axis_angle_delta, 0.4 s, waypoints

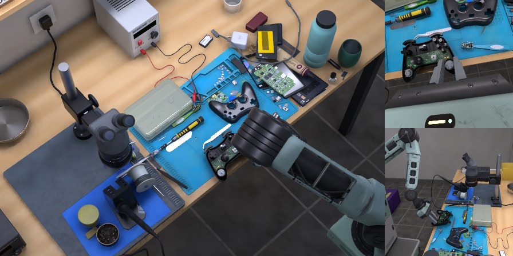R 659 -117 41, 60 0 -80, 1 -100 1, 23. Camera 123 562 1716, 36 -31 -88, -65 -76 0

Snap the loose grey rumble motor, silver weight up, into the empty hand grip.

position: 0.1 0.0 0.0; rotation: -0.09 -0.98 0.15 0.1; gripper: 3.8
